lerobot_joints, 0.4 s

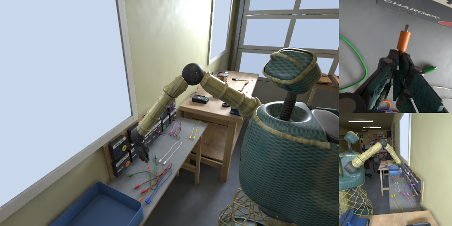R joints 128 -12 15 89 -22 -45 49, 784 -21 66, -2 -21 -98, -23 -95 21, 5. Torso joints 622. Base. Camera 325 843 942, 27 -84 -48, -96 -29 -2
{"j1.pos": 127.5, "j2.pos": -12.2, "j3.pos": 14.9, "j4.pos": 89.1, "j5.pos": -22.4, "j6.pos": -44.9, "j7.pos": 49.4, "grip.pos": 4, "t1.pos": 621.6, "forward.pos": 0.0, "left.pos": 0.0, "turn_left.pos": 0.0}

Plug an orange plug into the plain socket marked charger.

{"j1.pos": 127.3, "j2.pos": -12.5, "j3.pos": 14.8, "j4.pos": 88.7, "j5.pos": -22.5, "j6.pos": -44.7, "j7.pos": 49.4, "grip.pos": 0, "t1.pos": 621.6, "forward.pos": 0.1, "left.pos": 0.0, "turn_left.pos": 0.0}
